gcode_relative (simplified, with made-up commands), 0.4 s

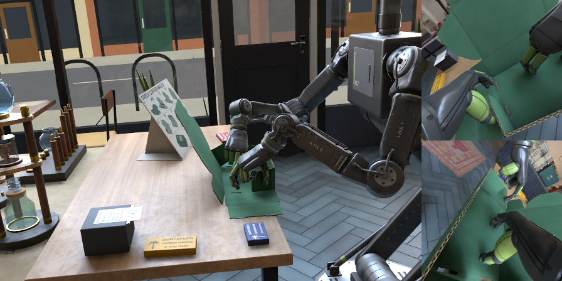R 512 -35 798, 14 0 -99, 14 99 2, 72, tips 15 3 125, 23 89 125, 6 90 125, -10 40 67, -22 39 59. L 495 136 818, 0 -16 -99, -100 2 0, 71, tips 13 -3 124, 23 -89 125, 6 -89 125, -10 -41 66, -22 -39 60. Base. Camera 641 1320 1329, -3 -96 -29, -100 5 -7

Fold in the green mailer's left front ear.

T1 G91 G1 X0.1 Y-0.3 Z-0.1 A0.0 B0.0 C0.0 S53.8
T1 M100 (thumb) 0.2 9.2 -0.5
T1 M100 (index) -0.9 -7.3 -0.1
T1 M100 (middle) 0.0 -7.1 0.0
T1 M100 (ring) 0.1 -0.1 -3.2
T1 M100 (little) 0.8 0.0 -2.9
T2 G91 G1 X-12.8 Y-42.0 Z-3.1 A-5.2 B0.4 C0.2 S68.8
T2 M100 (thumb) 1.8 -1.5 -0.3
